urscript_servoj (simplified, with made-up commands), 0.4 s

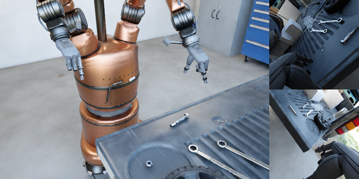R joints 33 0 9 128 -1 11 -30, 401 -329 986, 0 0 -100, 100 0 0, 61, tips 13 -11 103, 13 89 104, 5 37 63, -8 34 56. L joints -32 47 -25 90 -32 17 41, 609 52 936, 0 0 -100, -100 0 0, 61, tips 13 11 103, 13 -89 104, 5 -37 63, -8 -34 56. Torso joints 67. Camera 1070 -562 1326, -69 50 -52, 59 81 -1
right: servoj([0.5687, -0.0080, 0.1502, 2.2374, -0.0242, 0.1892, -0.5151])
right: rq_move(63)
right: set_thumb([0.013, -0.011, 0.103])
right: set_index([0.013, 0.089, 0.104])
right: set_middle([0.005, 0.037, 0.063])
right: set_ring([-0.008, 0.034, 0.056])
left: servoj([-0.5511, 0.8166, -0.4375, 1.5630, -0.5612, 0.3019, 0.7088])
left: rq_move(63)
left: set_thumb([0.013, 0.011, 0.103])
left: set_index([0.013, -0.089, 0.104])
left: set_middle([0.005, -0.037, 0.063])
left: set_ring([-0.008, -0.034, 0.056])
set_torso([0.067])

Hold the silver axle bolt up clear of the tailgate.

right: servoj([0.5170, 0.0577, 0.1354, 2.1877, -0.2441, 0.1602, -0.2968])
right: rq_move(115)
right: set_thumb([0.013, 0.002, 0.099])
right: set_index([0.013, 0.075, 0.098])
right: set_ring([-0.009, 0.034, 0.055])
left: servoj([-0.5844, 0.8809, -0.4710, 1.5189, -0.5579, 0.2712, 0.7531])
left: rq_move(115)
left: set_thumb([0.013, -0.002, 0.099])
left: set_index([0.013, -0.075, 0.098])
left: set_ring([-0.009, -0.033, 0.056])
